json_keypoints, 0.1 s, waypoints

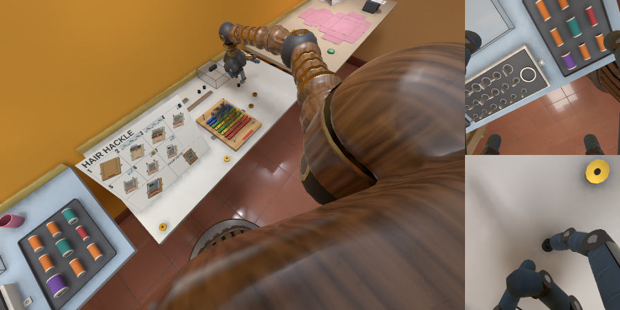R 829 -586 58, 0 -26 -96, 2 96 -26, 103, tips 0 -148 155, 28 0 179, 0 -26 114, -27 0 179. L 413 621 336, 0 0 -100, 50 -87 0, 195, tips 0 110 179, 110 0 179, 0 -110 179, -110 0 179. Base. Camera 90 -36 767, 40 -27 -88, -56 -83 0
{"right": {"points": [828.9, -554.2, 174.0, 827.8, -644.9, 74.3, 829.7, -526.5, 42.1], "thumb": [0.0, -148.2, 154.6], "index": [27.5, 0.0, 179.2], "middle": [0.0, -25.9, 113.5], "ring": [-27.5, -0.1, 179.3]}, "left": {"points": [413.2, 621.2, 455.9, 467.0, 527.5, 336.2, 359.6, 714.2, 335.6], "thumb": [0.0, 109.7, 178.8], "index": [109.8, 0.0, 178.8], "middle": [0.0, -109.8, 178.8], "ring": [-109.8, 0.0, 178.8]}, "base": [0.0, 0.0, 0.000]}

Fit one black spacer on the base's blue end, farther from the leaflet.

{"right": {"points": [828.9, -554.2, 144.0, 827.8, -644.3, 44.2, 829.7, -527.1, 12.3], "thumb": [0.0, -150.0, 152.5], "middle": [0.0, -26.0, 113.3], "ring": [-27.4, -0.1, 179.3]}, "left": {"points": [413.7, 621.2, 456.2, 466.2, 527.4, 336.0, 360.3, 715.0, 336.4]}, "base": [0.2, 0.3, -0.001]}
